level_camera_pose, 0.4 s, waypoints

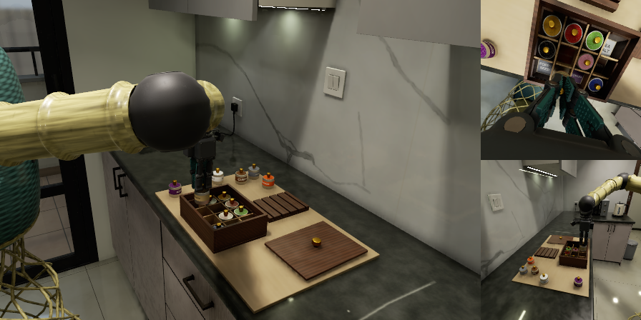R -97 499 991, 0 100 -1, 52 -1 -86, 8. Base. Camera 656, 1 39 92, 100 -3 0
R476625498500600499552499414008 B500500500

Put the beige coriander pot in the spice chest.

R476629498500600499552499414000
